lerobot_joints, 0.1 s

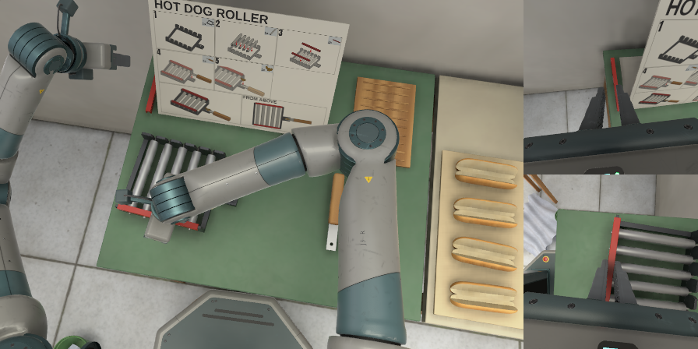R joints 86 2 -98 119 -109 69 37, 391 174 902, 5 33 -94, 99 -13 0, 12. L joints 54 40 -29 105 -125 101 38, 705 300 1016, 47 -16 -87, -2 -99 17, 23. Torso joints 702. Base. Camera 208 -88 1911, 29 4 -96, 13 -99 -1
{"right_j1.pos": 86.4, "right_j2.pos": 2.3, "right_j3.pos": -98.5, "right_j4.pos": 118.6, "right_j5.pos": -109.4, "right_j6.pos": 68.5, "right_j7.pos": 37.3, "right_grip.pos": 10, "left_j1.pos": 53.8, "left_j2.pos": 39.5, "left_j3.pos": -28.5, "left_j4.pos": 105.5, "left_j5.pos": -124.5, "left_j6.pos": 101.2, "left_j7.pos": 38.4, "left_grip.pos": 18, "t1.pos": 701.9, "forward.pos": 0.0, "left.pos": 0.0, "turn_left.pos": 0.0}

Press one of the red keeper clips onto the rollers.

{"right_j1.pos": 85.1, "right_j2.pos": 1.9, "right_j3.pos": -99.7, "right_j4.pos": 117.6, "right_j5.pos": -110.5, "right_j6.pos": 68.1, "right_j7.pos": 37.0, "right_grip.pos": 0, "left_j1.pos": 53.8, "left_j2.pos": 39.6, "left_j3.pos": -28.5, "left_j4.pos": 105.1, "left_j5.pos": -124.5, "left_j6.pos": 101.1, "left_j7.pos": 38.2, "left_grip.pos": 18, "t1.pos": 700.8, "forward.pos": 0.0, "left.pos": 0.1, "turn_left.pos": 0.0}
